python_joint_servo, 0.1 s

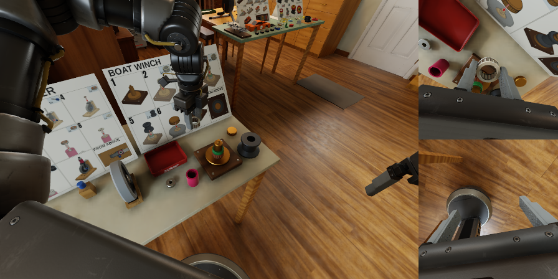R joints 127 52 -107 134 -84 25 170, 392 -324 940, 0 0 -100, 0 -100 0, 110. L joints 121 25 -118 106 -69 24 64, 513 204 906, 0 0 -100, 97 -24 0, 40. Torso joints 593. Base. Head 18 48. Camera 125 25 1287, 64 21 -74, 31 -95 0
right.servo_j([2.225, 0.902, -1.869, 2.331, -1.461, 0.441, 2.965])
right.gripper.move(0.110)
left.servo_j([2.119, 0.444, -2.062, 1.853, -1.203, 0.411, 1.118])
left.gripper.move(0.040)
torso.move(0.593)
base.move(0.000, 0.000, 0.000)
head.move(0.314, 0.838)

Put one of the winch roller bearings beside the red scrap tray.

right.servo_j([2.223, 0.902, -1.870, 2.331, -1.461, 0.439, 2.964])
left.servo_j([2.034, 0.463, -2.116, 1.848, -1.148, 0.310, 1.094])
left.gripper.move(0.030)
head.move(0.312, 0.838)
